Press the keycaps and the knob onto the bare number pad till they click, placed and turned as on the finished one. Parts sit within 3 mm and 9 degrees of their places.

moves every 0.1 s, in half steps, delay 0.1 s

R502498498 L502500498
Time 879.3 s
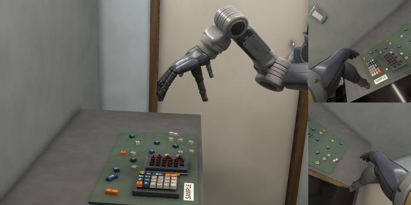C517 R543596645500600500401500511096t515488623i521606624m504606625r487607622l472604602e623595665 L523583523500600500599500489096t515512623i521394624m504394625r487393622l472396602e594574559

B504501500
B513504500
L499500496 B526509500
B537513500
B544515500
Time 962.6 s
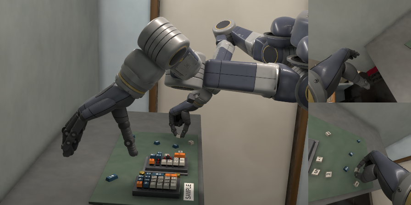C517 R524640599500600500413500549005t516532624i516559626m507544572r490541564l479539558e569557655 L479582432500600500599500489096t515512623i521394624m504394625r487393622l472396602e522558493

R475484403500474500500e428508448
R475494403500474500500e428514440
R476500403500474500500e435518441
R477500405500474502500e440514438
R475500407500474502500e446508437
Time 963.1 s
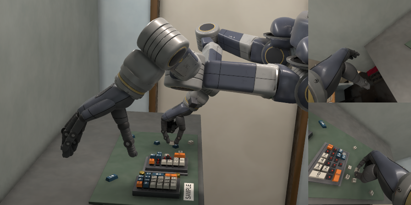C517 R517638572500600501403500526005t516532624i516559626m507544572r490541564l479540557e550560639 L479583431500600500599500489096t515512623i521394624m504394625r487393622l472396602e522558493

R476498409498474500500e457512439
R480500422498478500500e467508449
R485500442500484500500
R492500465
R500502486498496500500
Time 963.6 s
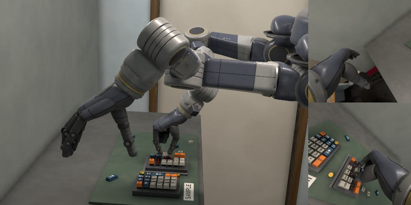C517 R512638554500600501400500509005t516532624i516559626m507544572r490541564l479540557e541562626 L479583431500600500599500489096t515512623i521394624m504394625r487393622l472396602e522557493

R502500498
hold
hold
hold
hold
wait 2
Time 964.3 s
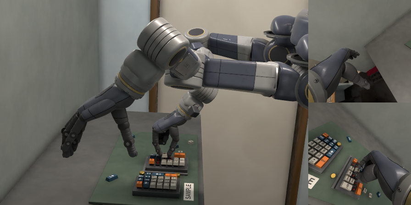C517 R512638553500600500400500508005t516532624i516559626m507544572r490541564l479540557e541562626 L479583431500600500599500489096t515512623i521394624m504394625r487393622l472396602e522557493

hold
hold
R503498504
hold
R502500502
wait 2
R500502500500502502500
R500508500
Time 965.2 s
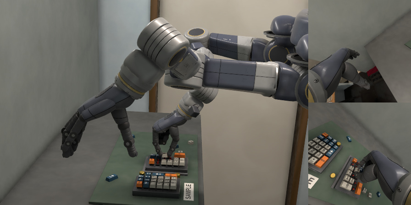C517 R512639553500600500400500509005t516532624i516559626m507544572r490541564l479540557e541562626 L479583431500600500599500489096t515512623i521394624m504394625r487393622l472396602e522557493

R500510500500502500500
R502510500
R502510502
R502508502t500501500
R502502502i500499500
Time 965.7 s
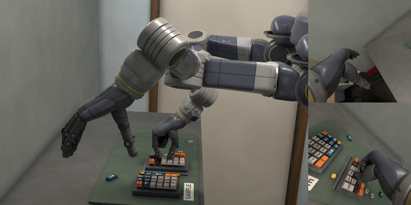C517 R511641553500600500400500510005t516532624i516559626m507544572r490541564l479540557e541565625 L479583431500600500599500489096t515512623i521394624m504394625r487393622l472396602e522557493

R502496502t500499500i500501500
R502492502t500498500i500502500
R502490502t500496500i500504500
R503486504t500496500i499504500
R503484508t500498500i499505500m500500501r500500501l500500501
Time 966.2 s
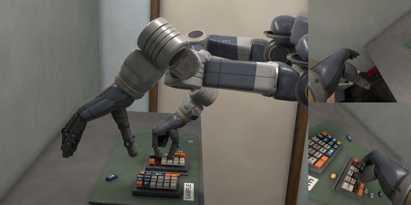C517 R511639554500600500400500510010t515528624i516563626m507544572r490541564l479540557e541564626 L479583431500600500599500489096t515512623i521394624m504394625r487393622l472396602e522557493

R504486524e512482520
R507488541500502500500r500500502
R509494563500504500500m500500501l500499501
R511500573500504500500e544490563
R512508567e539488550
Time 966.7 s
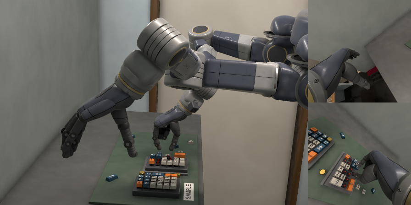C517 R513637566500600500401500512012t515528624i515566626m507544574r490541566l479539559e548560637 L479583431500600500599500489096t515512623i521394624m504394625r487393622l472396602e522557493

R509512551500502500500
R505516530
R504518511
R501514504
R502510502
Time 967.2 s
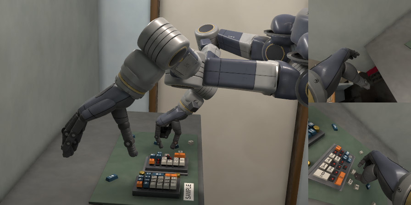C517 R514642574500600500401500513012t515528624i515566626m507544574r490541566l479539559e553561643 L479583431500600500599500489096t515512623i521394624m504394625r487393622l472396602e522557494

R502504500
hold
hold
R502512502500502500500
R504524501
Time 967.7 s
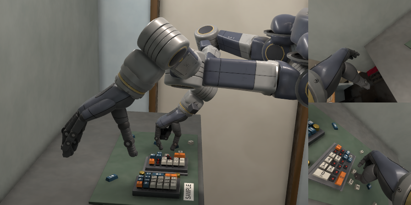C517 R514643574500600500401500513012t515528624i515566626m507544574r490541566l479539559e553562642 L479583431500600500599500489096t515512623i521394624m504394625r487393622l472396602e522557494

R504526499
R502522500
R502514500e507532507
Re521556517
Re529570517
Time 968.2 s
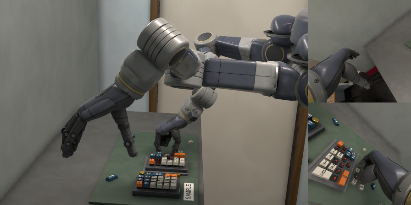C517 R514648574500600500401500514012t515528624i515566626m507544574r490541566l479539559e555572644 L479583431500600500599500489096t515512623i521394624m504394625r487393622l472396602e522557493

Re533572514
Re536574510
Re537574504
Re536572498
Rt499504500i500495500e535566494
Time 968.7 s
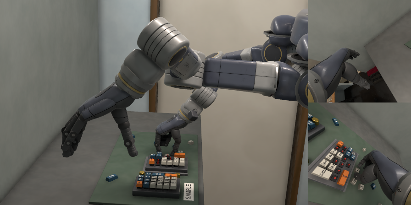C517 R514648574500600500401500514012t515528624i515566626m507544574r490541566l479539559e564591646 L479583431500600500599500489096t515512623i521394624m504394625r487393622l472396602e522557493

R502500500i500494500
R502502500t500504500i501493500
Rt500504500
Rt500504500
Rt501500500i500497499r500500499
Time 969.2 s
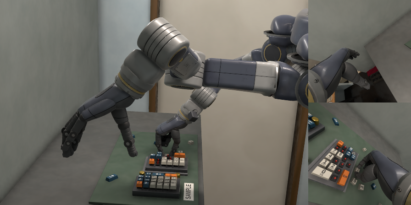C517 R514649574500600500401500514004t515532624i516560626m507544574r490541566l479539559e567596645 L479583431500600500599500489096t515512623i521394624m504394625r487393622l472396602e522557493

R502496500m500500499
R502488500500498500500m500500498r500500498l500500499
R504478499500492500500t500501499
R506464497500476500500
R509456492500458500500i500499500
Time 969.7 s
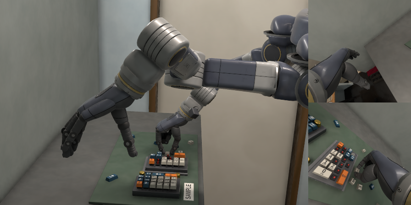C517 R514644573500600500400500505005t515531624i516558625m507544572r490541564l478539558e567593647 L479583431500600500599500489096t515512623i521394624m504394625r487393622l472396602e522557493

R510462490500440500500
R512472488500426500500
R514484485500420500500e519430535
R514496485498418498500
R512500488498422498500t499502500
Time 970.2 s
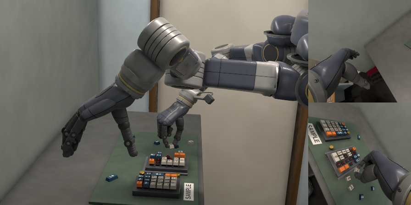C517 R517638570501600501419501441005t515531624i516559626m507544572r490541564l478539558e572576656 L479583432500600500599500489096t515512623i521394624m504394625r487393622l472396602e522557493

R510498488498428500500
R508498488500430500500
R510500488500428500500t500502500
R512500486498424500500
R513500483498420500500
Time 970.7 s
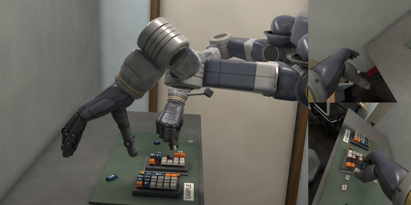C517 R520638566500600501474501403005t514531624i516559626m507544572r490541564l478539558e568573654 L479583432500600500599500489096t515512623i521394624m504394625r487393622l472396602e522557493

R513498483500418500500
R513498483500416500500e447522455
R514500485500416500500t501502499i500498499e444510451
R514500485500418500500e441502443
R514500485500418500500e440498436
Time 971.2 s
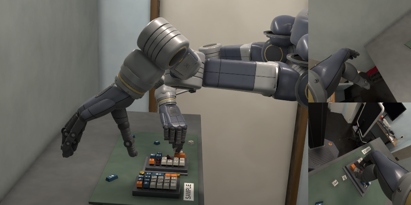C517 R523638562500600500550500413005t515532624i516558626m507544572r490541564l478539558e555578642 L479583431500600500599500489096t515512623i521394624m504394625r487393622l472396602e522557493

R512500486500418500500t500501500e443494433
R512500486500418500500e444490427
R514498485502418500500e450490424
R512498488502426500500t500502500e461492432
R510500490500440500500e472490446
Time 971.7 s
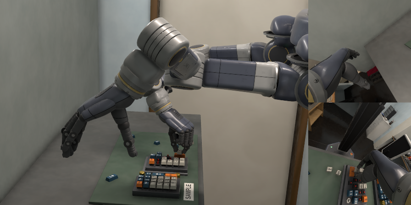C517 R526638558500600500596500471005t515531624i516558625m507544572r490541564l478539558e541576624 L479583431500600500599500489096t515512623i521394624m504394625r487393622l472396602e522557493

R507502495500458502500e481492461
R506502497500476502500e490496477
hold
R502500502500498500500
hold
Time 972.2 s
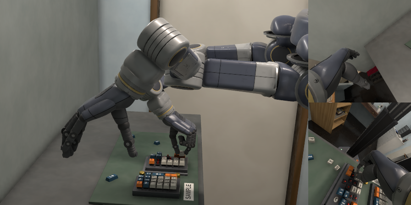C517 R526638557500600500600500492005t515531625i516558625m507544572r490541564l478539558e539575618 L479583431500600500599500489096t515512623i521394624m504394625r487393622l472396602e522557493

hold
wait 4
R504504501
R506508501
R506512501
R504512501
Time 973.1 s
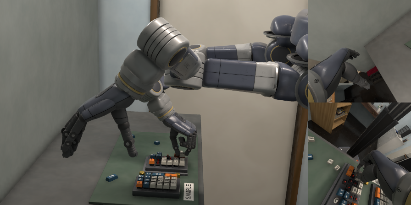C517 R527640557500600500600500492005t515531625i516558625m507544572r490541564l478539558e539576618 L479583431500600500599500489096t515512623i521394624m504394625r487393622l472396602e522557493

R502510502
R502508502i500499500
Rt500501500
R502498502t500499500i500501500
R502494500t500497500i500502500
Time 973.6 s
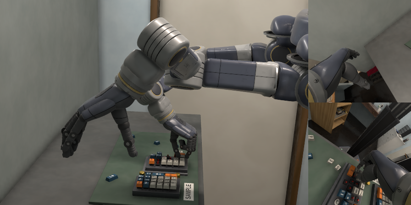C517 R527641557500600500600500492005t515532625i516559626m507544572r490541564l478539558e539577618 L479583431500600500599500489096t515512623i521394624m504394625r487393622l472396602e522557493

R502492502t500495500i500504500
R501490504500502500500t500494500i499505500
R498486511500504500500t500498500i499505500m500500501r500500501l500500501
R489488528500512500500
R479490551500520500500m500500502r500500502e515492536
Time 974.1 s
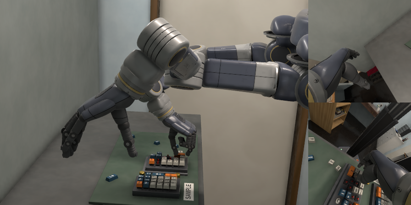C517 R526639560500600500599500488013t515527625i515565626m507544573r490540565l478539559e540576621 L479583431500600500599500489096t515512623i521394624m504394625r487393622l472396602e522557493

R469494575500530500500i500501500l501500501e526490554
R461498590500536500500t500501500e533496559
R458500597500540500500e534502555
R457500599500540500500e533498549
R456500597500540500500e529498539
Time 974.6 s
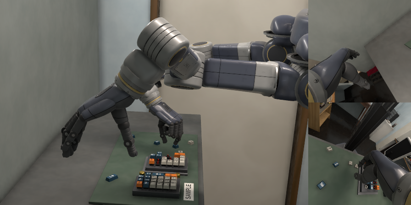C517 R515638583500600500590500455012t515528625i515565626m507544574r490541566l479539560e549574636 L479583432500600500599500489096t515512623i521394624m504394625r487393622l472396602e522557493

R460502593500540500500e526498532
R467506579500534502500
R474510559500524502500
R486512535500514500500
R495514515502506500500
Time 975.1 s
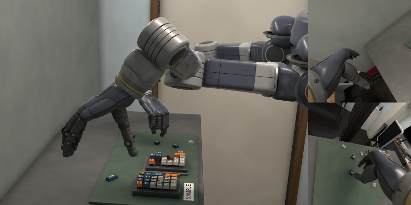C517 R506641602500600499574499433012t515528625i515565626m507544574r490541566l479539560e554576642 L479583432500600500599500489096t515512623i521394624m504394625r487393622l472396602e522557493

R501510504
R502506498
hold
R502500500
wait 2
R504512497
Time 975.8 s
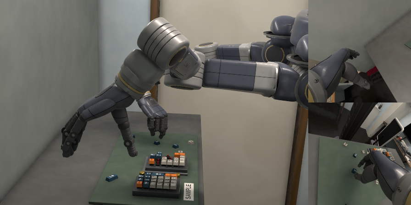C517 R506642602500600500574500432012t515528625i515565626m507544574r490541566l479539560e553576641 L479583432500600500599500489096t515512623i521394624m504394625r487393622l472396602e522557493

R504524497
R504526497
R504522499t500505500i500495500
R502514500t500506500
R502506500i500494500
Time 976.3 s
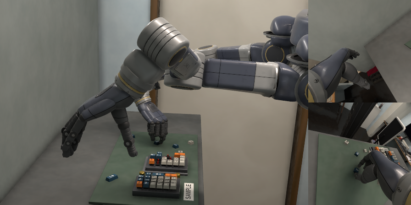C517 R506648602500600500574500432009t515530625i515563626m507544574r490541566l479539560e553580640 L479583432500600500599500489096t515512623i521394624m504394625r487393622l472396602e522557493

Rt500502499i500497499
Rt500501499i500497499m500500499r500500499l500500499
Rt500503499
R502496502m500499498r500500498l500501498
R502486500500504500500i500498500
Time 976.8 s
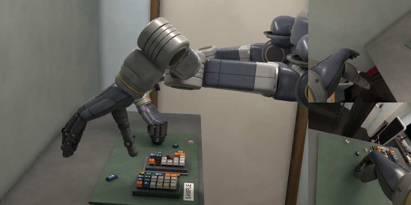C517 R506649602500600500574500432004t515533624i516560625m507544574r490540565l479539559e553580640 L479583432500600500599500489096t515512623i521394624m504394625r487393622l472396602e522557493

R503474495500508500500t500502500e499486504
R501462484500522500500e508482513
R501456473500540500500e518484523
R499460462500558502500e530494531
R499470451498572502500e539502536
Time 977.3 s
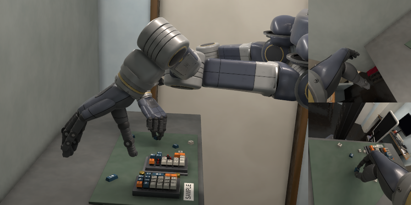C517 R506640598500600501556500417004t515533625i515560626m507543572r491541564l479540558e558576646 L479583431500600500599500489096t515512623i521394624m504394625r487393622l472396602e522557493

R499482447498578500500e541502533
R499492447498580500500
R497498448498580500500
R497500448498578500500e526486520
R499500449500574500500
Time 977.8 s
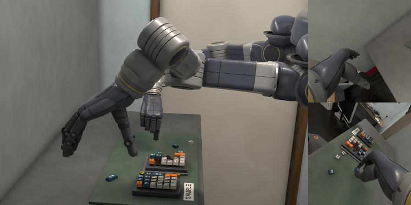C517 R504637584500600500487500401004t515533625i515560626m507543572r491541564l479540558e568575654 L479583432500600500599500489096t515512623i521394624m504394625r487393622l472396602e522557493

R498500454500570502500e492440503
R499500460500562502500e478428492
R500498464500554500500e468428479
R502498465498550500500e469456477
R502500465498550500500e477508484
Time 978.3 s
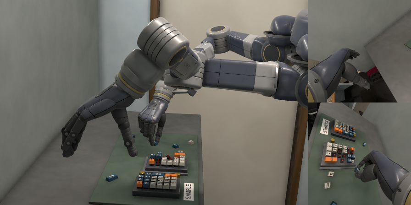C517 R504637572500600501434501425004t515533625i515560626m507543572r491541564l479540558e563559651 L479583432500600500599500489096t515512623i521394624m504394625r487393622l472396602e522557493

R501498461498554500500e479566483 Le500498500
R497498460500562500500e471582473
R495498458500570502500e455568453
R494498452500574502500e439548430
R496500454500568502500e437534422
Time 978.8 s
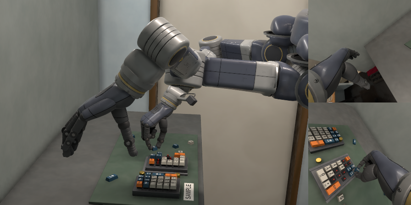C517 R503637561500600500404500472004t515533625i515560626m507543572r491541564l479540558e553575641 L479583432500600500599500489096t515512623i521394624m504394625r487393622l472396602e522557494

R498500464500556502500e448522428
R500502478500536500500
R503502491500518500500
R504502499
R502502502
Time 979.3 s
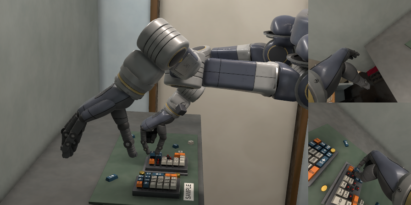C517 R502638554500600500400500508004t515533625i515560626m507543572r491541564l479540558e545579630 L479583431500600500599500489096t515512623i521394624m504394625r487393622l472396602e522557494

hold
hold
R502500500
hold
hold
R502504502500504500500
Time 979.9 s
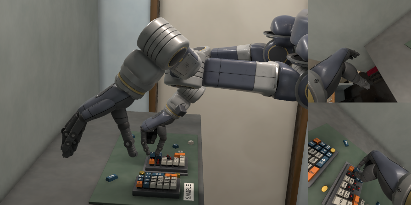C517 R502638554500600500400500508004t515533625i515560626m507543572r491541564l479540558e545579630 L479583431500600500599500489096t515512623i521394624m504394625r487393622l472396602e522557494

R500508502500508500500
R500512502
R502512502
R502510502
R502506502t501502500
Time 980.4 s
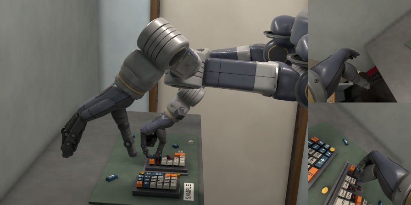C517 R502641554500600500401500511004t515533625i515560626m507543572r491541564l479540558e545581629 L479583431500600500599500489096t515512623i521394624m504394625r487393622l472396602e522557494

Rt500501500i500499500
R502498500t500499500i500501500
R502494500t500497500i500502500
R502490500t500496500i500503500
R500488500500502500500t500495500i499505500
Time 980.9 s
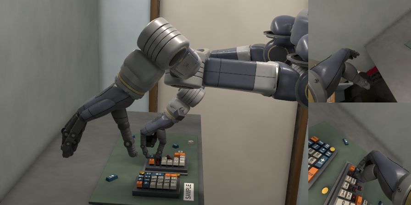C517 R502641554500600500401500511007t515531625i516562626m507543572r491541564l479540558e545581629 L479583431500600500599500489096t515512623i521394624m504394625r487393622l472396602e522557494

R495486495500504500500m500500501r500500501l500500501
R479486483500514500500t500498500
R458488471500526500500m499500502r500500502e469496441
R437494456500538500500l500499501e462498413
R423496445500544502500e462500389
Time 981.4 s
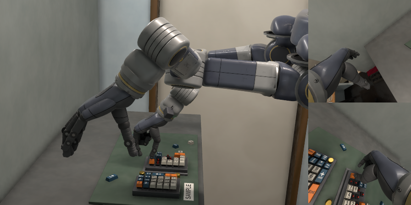C517 R493638548500600500404500530012t515527625i515566626m506543574r491540566l479540559e539580616 L479583432500600500599500489096t515512623i521394624m504394625r487393622l472396602e522557494

R422500441500546502500e468496376
R423500445500546502500
R435504455500540502500
R451510464500532502500
R470512479500520502500
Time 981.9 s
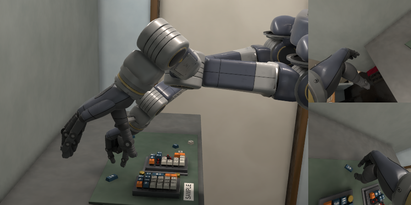C517 R474639534501600500423500564012t515527625i515566626m506543574r491540566l479539559e535579585 L479583431500600500599500489096t515512623i521394624m504394625r487393622l472396602e522557494

R487514494500510502500
R496514503
R500510502
hold
hold
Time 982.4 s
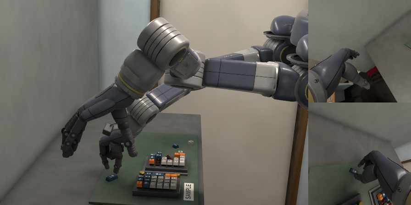C517 R472642533500600500426500567012t515527625i515566626m506543574r491540566l479539559e536581580 L479583431500600500599500489096t515512623i521394624m504394625r487393622l472396602e522557494

hold
R505510503
R505522503498500500500
R502526502
R502522502t500505500i501493500
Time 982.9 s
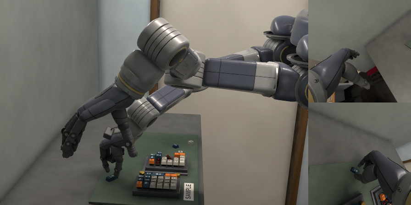C517 R472646533500600500426500567012t515527625i515566626m506543574r491540566l479539559e536583580 L479583431500600500599500489096t515512623i521394624m504394625r487393622l472396602e522557494

R504514501t500506500
R502506502t500506500
Rt500503499i500496499
Ri500496499m500500499r499500499l500500499
Rm500500498
R502496502r500500498
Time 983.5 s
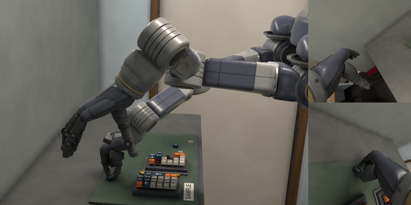C517 R472649533500600500426500567004t515532624i516559626m506543574r490540566l478539559e536584579 L479583431500600500599500489096t515512623i521394624m504394625r487393622l472396602e522557494

R504486501500498500500i500498499
R509474504500492500500
R519460513500478500500l501501499e489478551
R529454523500460500500
R542460531500442500500
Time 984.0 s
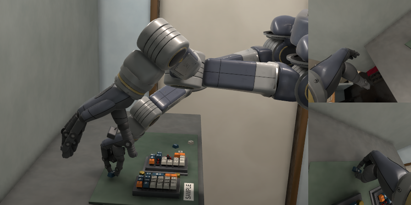C517 R474642534500600500418500557004t515531624i516558625m506543573r490540564l479539558e535580591 L479583431500600500599500489096t515512623i521394624m504394625r487393622l472396602e522557494

R551470538500428500500
R558484538500420498500e525496630
R558494538500418498500e536494624
R557498536500418500500e545492614
R557500536500420500500e551490605
